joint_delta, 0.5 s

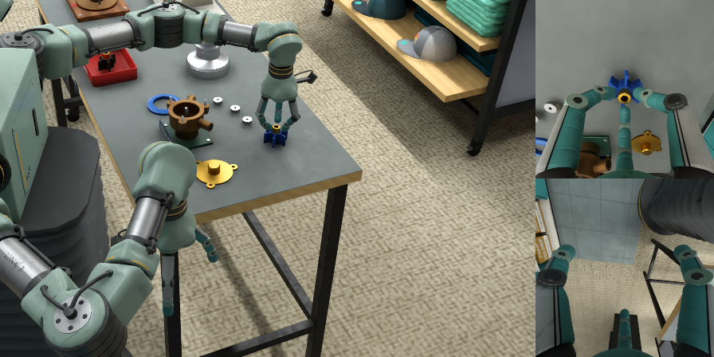R joints 91 52 -71 126 -127 134 116, 386 -235 190, 0 0 -100, 0 100 0, 142, tips 0 -82 147, 71 41 147, -71 41 147. L joints 83 44 -83 59 -131 108 -56, 605 403 57, 0 0 -100, 80 -60 0, 29, tips 0 22 147, 20 -11 147, -19 -11 147. Torso joints 329. Base. Camera 478 -1132 1162, 6 76 -64, 100 -3 5

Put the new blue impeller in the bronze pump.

R500500500499500500500500 L488497502494503487498473t500490500i491505500m506504500 B500500500
